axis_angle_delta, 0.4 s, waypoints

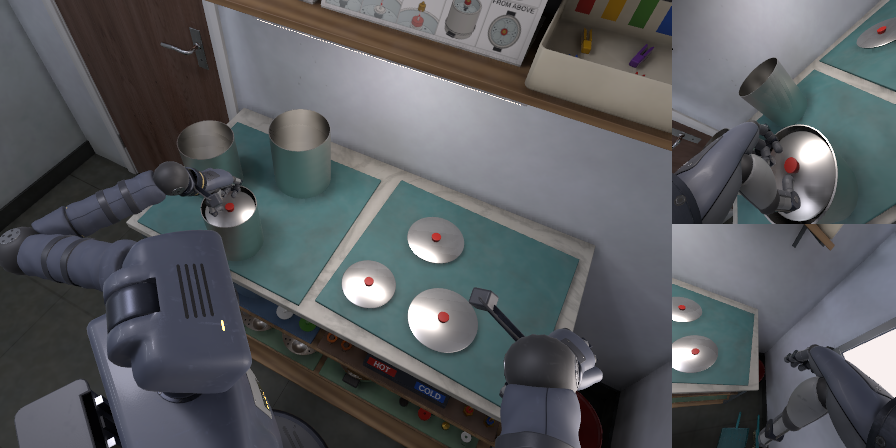R 487 -234 435, 0 0 -100, 100 0 0, 96, tips 15 -12 123, 21 106 124, 4 106 125, -13 107 122, -28 104 102. L 268 509 174, 4 2 -100, -91 -42 -4, 22, tips 17 -20 106, 17 -71 108, 7 -43 74, -10 -40 66, -21 -39 59. Base. Camera 109 -280 1113, 31 51 -80, 86 -52 1

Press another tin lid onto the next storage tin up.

right position: 0.0 0.0 0.0
left position: 5.0 -3.7 2.2; rotation: -0.04 0.05 -1.00 9.3; gripper: 2.1; thumb: -0.1 -0.2 0.0; index: 0.0 -0.1 0.0; middle: -0.1 0.0 0.0; ring: 0.0 0.0 0.0; little: -0.1 0.0 0.0
base: 0.0 0.0 0.0
